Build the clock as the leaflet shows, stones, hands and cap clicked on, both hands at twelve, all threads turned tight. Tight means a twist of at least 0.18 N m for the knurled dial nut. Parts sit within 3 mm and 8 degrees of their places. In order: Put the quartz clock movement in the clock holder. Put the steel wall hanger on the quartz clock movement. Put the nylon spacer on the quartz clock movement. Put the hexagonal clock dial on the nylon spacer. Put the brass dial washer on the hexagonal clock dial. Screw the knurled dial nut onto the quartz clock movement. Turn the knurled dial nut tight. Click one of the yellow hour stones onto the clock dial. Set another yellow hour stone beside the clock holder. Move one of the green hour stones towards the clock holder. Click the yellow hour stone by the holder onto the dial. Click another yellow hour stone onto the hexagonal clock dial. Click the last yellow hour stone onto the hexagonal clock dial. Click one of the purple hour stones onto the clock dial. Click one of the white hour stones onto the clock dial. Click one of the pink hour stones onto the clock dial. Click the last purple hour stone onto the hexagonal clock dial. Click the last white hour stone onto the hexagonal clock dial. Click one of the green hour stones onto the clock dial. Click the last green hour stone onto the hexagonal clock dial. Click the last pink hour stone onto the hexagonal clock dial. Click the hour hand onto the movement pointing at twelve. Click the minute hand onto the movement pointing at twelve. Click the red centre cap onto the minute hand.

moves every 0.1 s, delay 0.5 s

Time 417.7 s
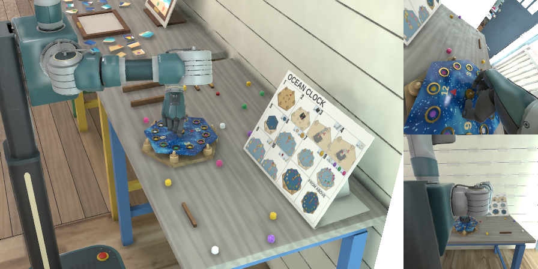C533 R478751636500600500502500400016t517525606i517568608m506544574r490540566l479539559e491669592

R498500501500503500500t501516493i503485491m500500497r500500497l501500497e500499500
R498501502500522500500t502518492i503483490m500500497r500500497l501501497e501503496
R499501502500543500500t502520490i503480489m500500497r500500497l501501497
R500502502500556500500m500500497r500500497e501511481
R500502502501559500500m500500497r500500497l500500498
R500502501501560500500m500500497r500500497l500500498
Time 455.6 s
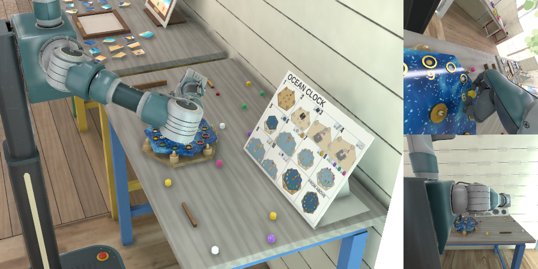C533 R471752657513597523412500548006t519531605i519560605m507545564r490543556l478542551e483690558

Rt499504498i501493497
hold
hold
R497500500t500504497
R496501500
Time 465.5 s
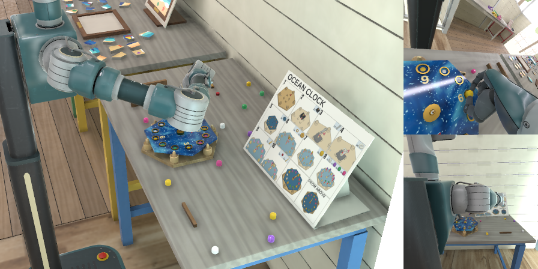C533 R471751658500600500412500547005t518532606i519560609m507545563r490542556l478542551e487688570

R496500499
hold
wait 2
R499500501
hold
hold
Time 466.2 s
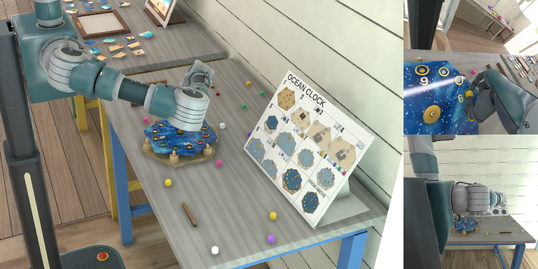C533 R470750657500600500412500547005t517532607i519560609m507545563r490542556l478542551e487688570

R499500500500501500500t500505498i500494497
Rt499500500i500499500
Rt500499500i500501500
R499497501t500498500i500502500
R499485501t500497501i500502500
R499470501t500497500i500503500
R499463501t500492499i499509499m500499504r500500503l501498502
R499465501t499488501i498513499m500498507r500499504l500499503
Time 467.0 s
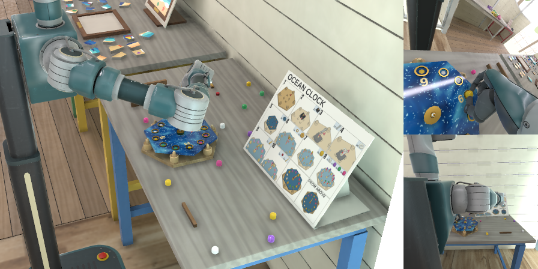C533 R470750657500600500412500548006t517532607i519560609m507545563r490542556l478542551e487688569

R498478501t499489501i498513499m500498507r501497504l501498505
Rt498494500i498508499m500500506r500499505l500499504
Rt499498499m500500505r500499505
Rt500500499r500501503l500500502
Rt501500500r500500502
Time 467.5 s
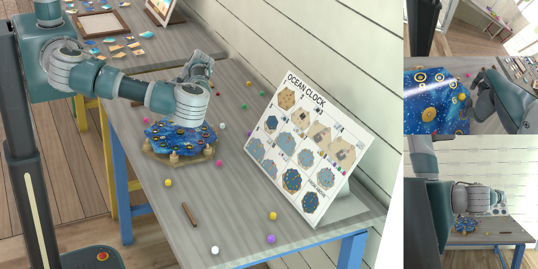C533 R470738657500600500412500548019t517523607i518570608m507544566r490542559l478541553e488683568

Rr500500502l501500502 B500500503
B500499511
B500498523
B501497536
B502497547
B502496557
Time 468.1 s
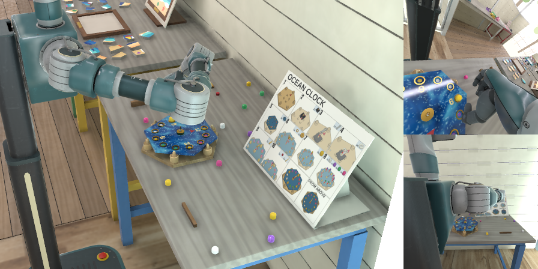C533 R470736657500600500412500548029t516517607i516578607m507543574r490540565l478540558e488682569

B502495566
B502494574
B503493580
B503493583
B503493585
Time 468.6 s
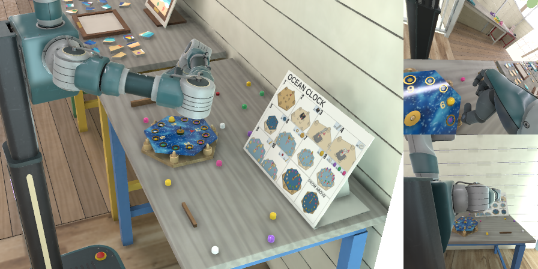C533 R466736666500600500408500538029t516517607i516578607m507543574r490540566l479540559e495682582

B503494585
B503494583
B503494578
B502494572
B502495564
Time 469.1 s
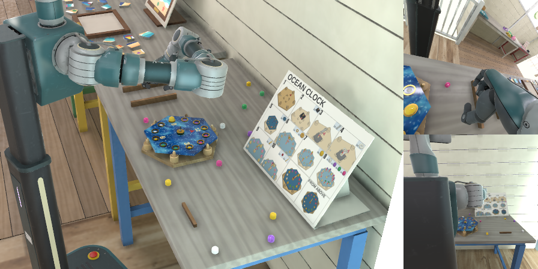C533 R453736686500600500401500512029t516517607i516578607m507543574r490540566l479540559e503682614

B502495555
B502496544
B501497533
B500499521
hold
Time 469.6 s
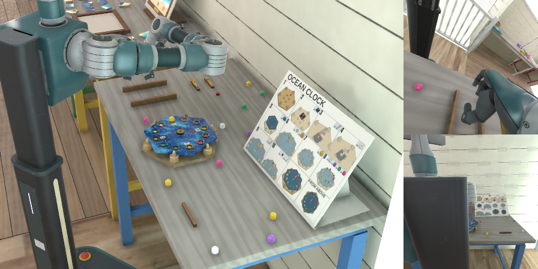C533 R434736702500600500401500485029t516517607i516578607m507543574r490540566l479540559e502682645

hold
hold
hold
hold
hold
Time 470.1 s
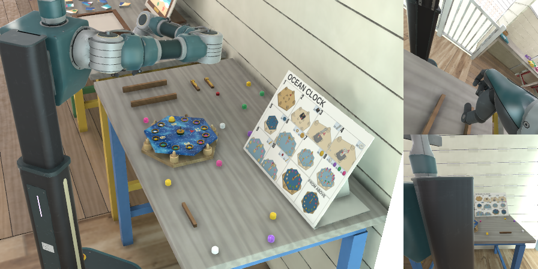C533 R424736708500600500404500472029t516517607i516578607m507543574r490540566l479540559e500682657

R500500500500501500500
R510501502501505499500t501506499i501495500
R522502505503511498500
R533504507504516497500i500495500
R539505508505518496500t500502500i500495500
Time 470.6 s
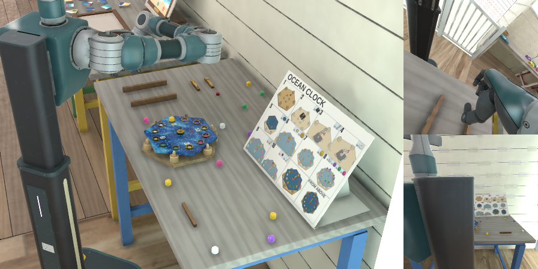C533 R425736708500600500404500473029t516517607i516578607m507543574r490540566l479540559e500682657

R541505510505519496500
R541504510505520496500t499499500
R540505510505520496500t500503499i501495499r500500499e510493476
R541505510505520495500t500501500i500499500r500500499
R541504510505519495500t500503499i500497499
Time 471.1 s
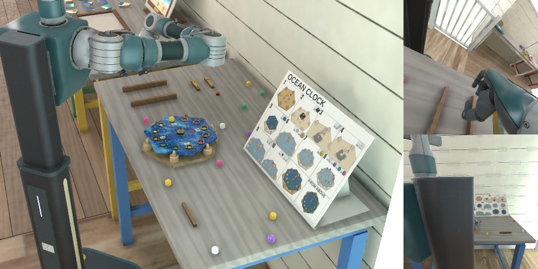C533 R437737711504600504400504492020t517522606i517572607m507543574r490540566l479540559e505681648

R541504510505519496500t500500501i499502501r500500501
R541505510505520496500i500502501
R541505510505520495500
R540505510505520495500
R540505510505519496500
